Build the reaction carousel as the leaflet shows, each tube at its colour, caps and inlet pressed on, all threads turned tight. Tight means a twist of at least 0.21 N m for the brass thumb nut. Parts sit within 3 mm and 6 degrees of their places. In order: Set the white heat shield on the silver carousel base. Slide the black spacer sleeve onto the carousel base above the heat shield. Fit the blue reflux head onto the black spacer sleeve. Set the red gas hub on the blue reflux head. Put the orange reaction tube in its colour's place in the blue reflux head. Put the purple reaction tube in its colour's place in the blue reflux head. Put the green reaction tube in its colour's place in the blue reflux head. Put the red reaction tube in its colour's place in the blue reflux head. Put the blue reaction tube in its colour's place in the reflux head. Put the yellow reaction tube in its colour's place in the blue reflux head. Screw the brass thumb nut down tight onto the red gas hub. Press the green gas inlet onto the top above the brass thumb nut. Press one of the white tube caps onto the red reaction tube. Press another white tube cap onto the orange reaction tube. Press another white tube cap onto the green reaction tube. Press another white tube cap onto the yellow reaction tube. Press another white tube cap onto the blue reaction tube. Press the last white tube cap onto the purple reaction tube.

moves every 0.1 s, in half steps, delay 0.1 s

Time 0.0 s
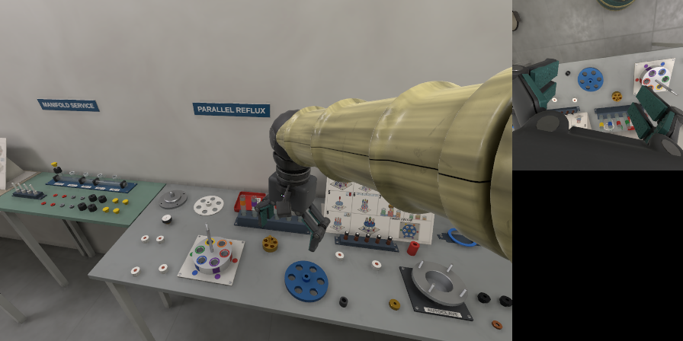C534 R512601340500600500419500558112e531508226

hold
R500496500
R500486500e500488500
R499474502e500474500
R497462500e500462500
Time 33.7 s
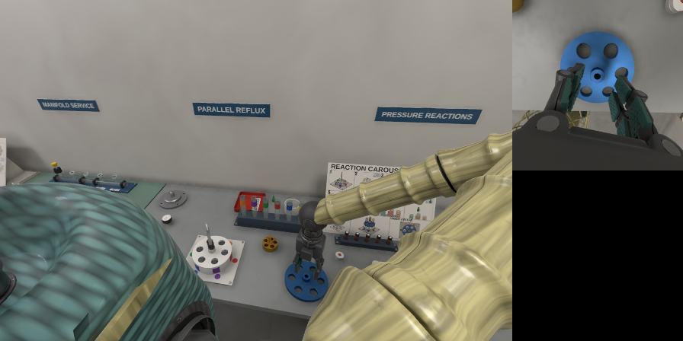C534 R535681372500600500589500455050e607542321

R499538502e502530514
R498532499
R498528499
R500524500
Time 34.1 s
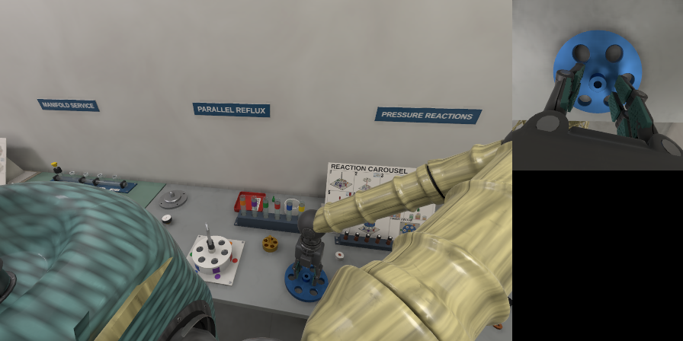C534 R535689372500600500589500455050e606548324

R499514502
hold
hold
R498498499500500500462
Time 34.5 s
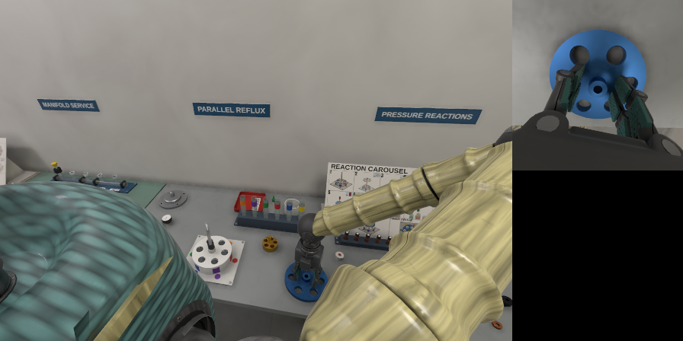C534 R535690372500600500589500455050e606549325

hold
hold
hold
R500500500
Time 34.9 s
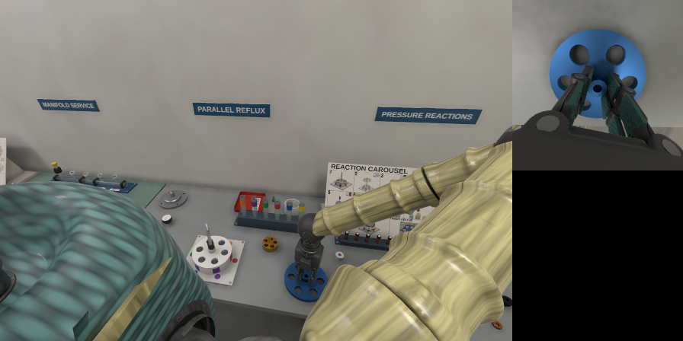C534 R534690372500600500589500455025e606549325

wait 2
R500478500
R496454502e504472481
R478430506e499460484
R457414510e487450498
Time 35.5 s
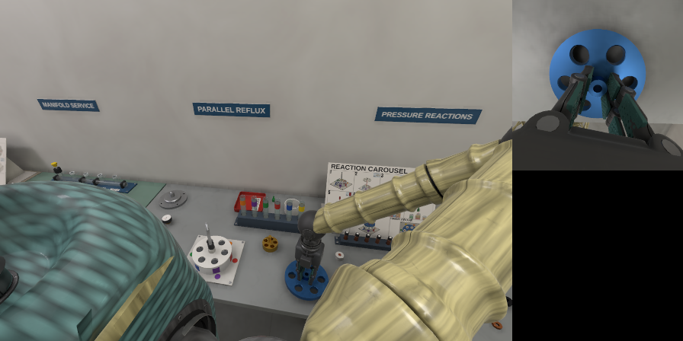C534 R534684372500600500589500455025e606544322

R440412513e472446514
R428420516500500500500e466450525
R424426515e462456531
R422428517e458456533
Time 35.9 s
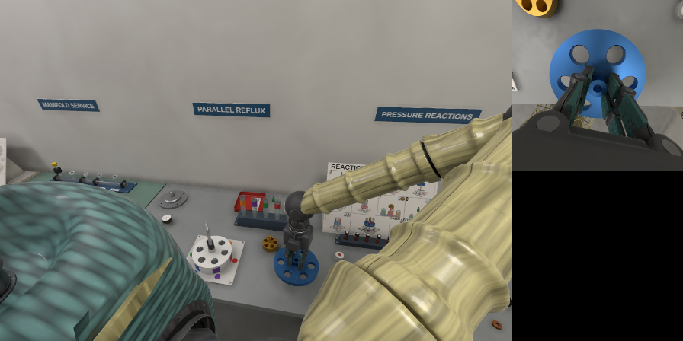C534 R521667375500600500589500455025e600533327

R421432516e454460535
R418434516e454462535
R417436518500502500500
R417438518
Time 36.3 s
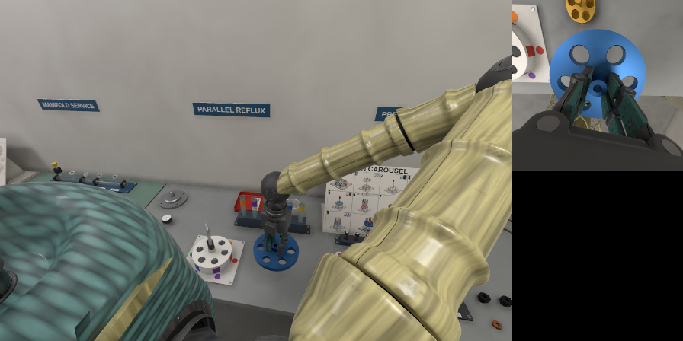C534 R504653379500600500589500454025e589524335

R417438518e446466535
R415440516502500501500e445470534
R412446517e440470537
R410450517e436472539
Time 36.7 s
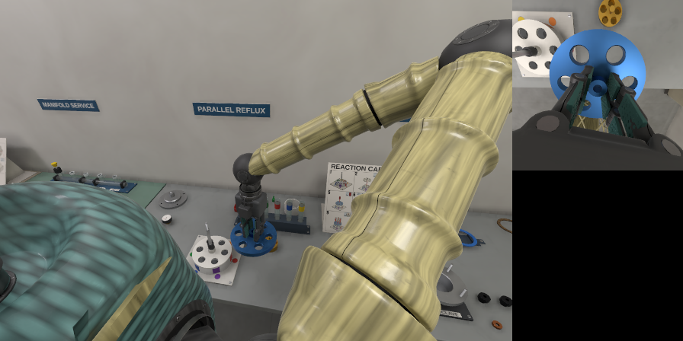C534 R486641382500600500589500454025e576517344

R407454518e433478540
R407462518500502500500e427480540
R414474515e430486540
R425486514e438494536
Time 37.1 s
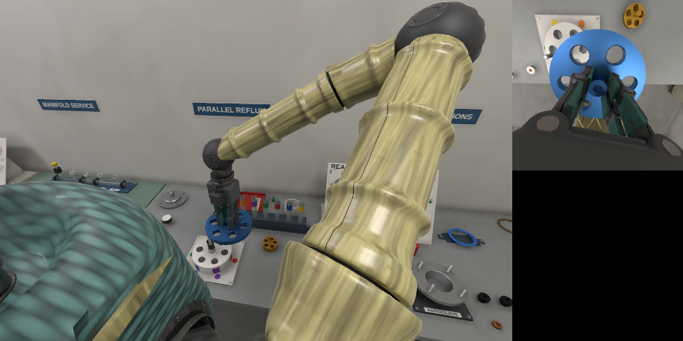C534 R466632386501600500588499453025e561512353

R444496511
R464500505
R483498502
hold
